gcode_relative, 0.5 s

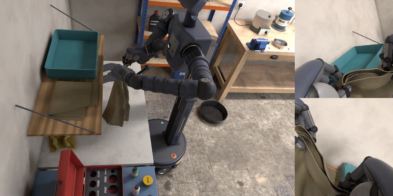R 423 60 1304, 53 13 -84, 84 -20 50, 0, tips 17 35 125, 23 50 126, 4 48 126, -12 47 122, -27 49 109. L 481 176 1332, -1 -54 -84, -61 67 -42, 0, tips 24 -55 118, 20 -71 125, 5 -41 122, -12 -55 122, -27 -87 110. Base. Camera 680 1120 2204, -26 -63 -73, -96 24 13

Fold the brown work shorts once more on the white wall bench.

G4 P0
